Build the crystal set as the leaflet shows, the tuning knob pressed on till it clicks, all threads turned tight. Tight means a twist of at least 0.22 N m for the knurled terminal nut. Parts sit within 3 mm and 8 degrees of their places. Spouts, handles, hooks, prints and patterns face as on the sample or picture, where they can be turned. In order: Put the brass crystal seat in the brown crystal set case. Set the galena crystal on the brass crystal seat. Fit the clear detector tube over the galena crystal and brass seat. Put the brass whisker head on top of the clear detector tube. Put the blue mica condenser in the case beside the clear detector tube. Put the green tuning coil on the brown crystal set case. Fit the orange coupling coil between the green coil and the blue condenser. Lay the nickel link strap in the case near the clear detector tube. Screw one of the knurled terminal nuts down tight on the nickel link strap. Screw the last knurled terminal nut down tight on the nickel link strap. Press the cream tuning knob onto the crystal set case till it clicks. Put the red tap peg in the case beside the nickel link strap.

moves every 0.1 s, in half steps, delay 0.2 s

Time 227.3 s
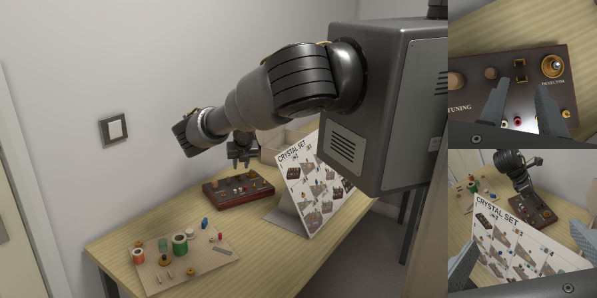C524 R602577524416554501492486599110e712564501 L514648537494589544599500512032e481580455

L425510407497472498500
L425512409497472498505
L424514408496472499500
L423514406496472499500
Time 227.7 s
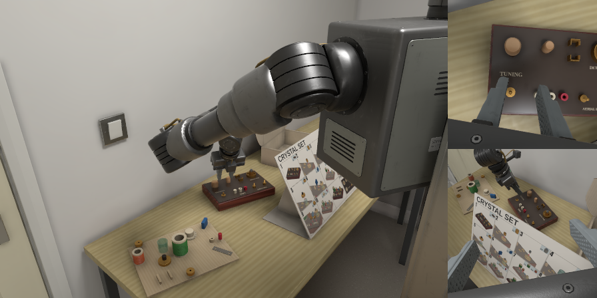C524 R602577524416554501492486599110e712564501 L498649519487590541595500531035e469582440

L426516405496472499500
L428518406496472499505
L428520406497472498500
L428520406497470498500
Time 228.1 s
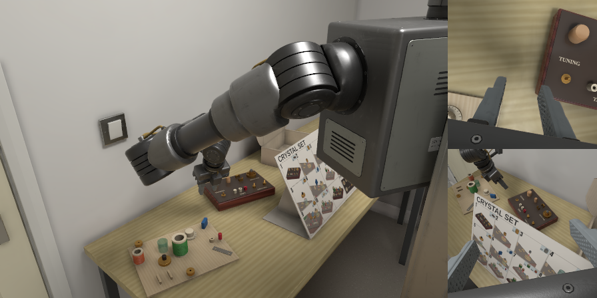C524 R602577524416554501492486599110e712564501 L483651500480591536587500549040e460581425

L429520405495470496500
L430522406495470496505
L433522405495470496500
L436522408495470496500
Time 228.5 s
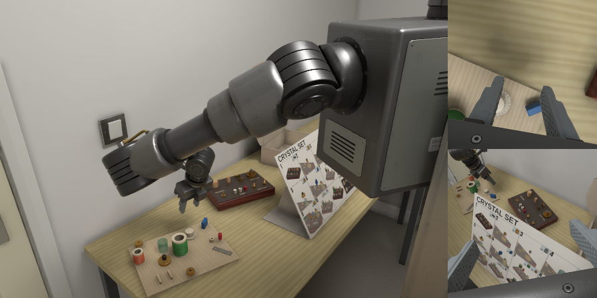C524 R602577524416554501492486599110e712564501 L469656481475592529576500566045e453578409

L445518417496472495500
L455516429496476495500
L470510450498484496500
L483506470498490499500
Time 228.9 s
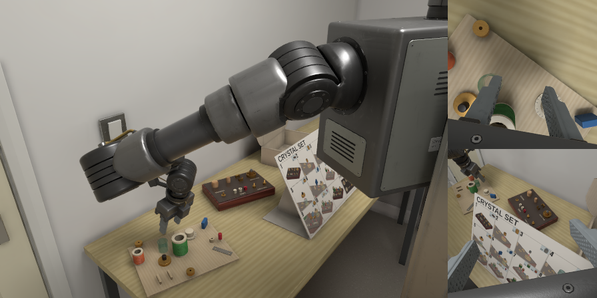C524 R602577524416554501492486599110e712564501 L456660463472594521560500580050e448572395

L492502487
hold
hold
hold
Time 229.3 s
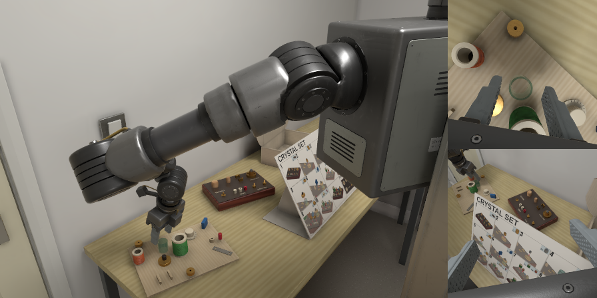C524 R602577524416554501492486599110e712564501 L451661455472595517553500585050e447569391

L500506500
L500512500
L502524501
L502530501
